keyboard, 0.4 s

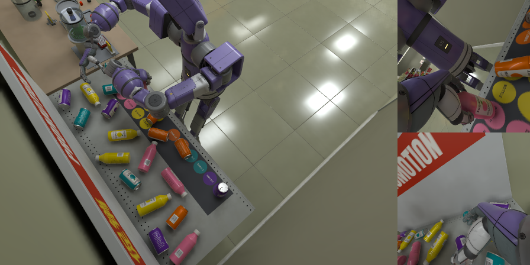R -452 1017 774, 55 49 -68, -83 22 -52, 78, tips 15 0 124, 21 93 126, 4 93 126, -12 93 122. L -236 1089 794, -7 96 25, -96 0 -28, 46, tips 16 -16 125, 22 -76 125, 4 -77 125, -13 -71 122. Base. Camera 1214, 6 90 42, 100 -7 0

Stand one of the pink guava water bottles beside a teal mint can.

L> r15 x15
